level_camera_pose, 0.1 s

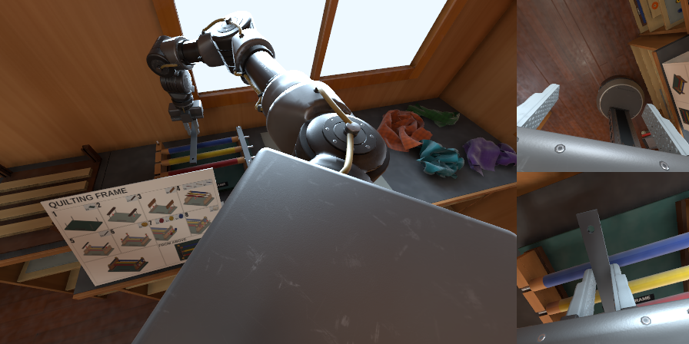R -258 536 613, 0 100 1, 98 0 17, 21. L -585 284 -161, 0 100 0, 44 0 90, 110. Base. Head -64 53. Camera 701, 0 80 61, 100 0 0
R436634403500600501598500517021 L354571210500600500544500590110 B500500500 E500500

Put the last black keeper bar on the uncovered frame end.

R427635398500600500599500517000
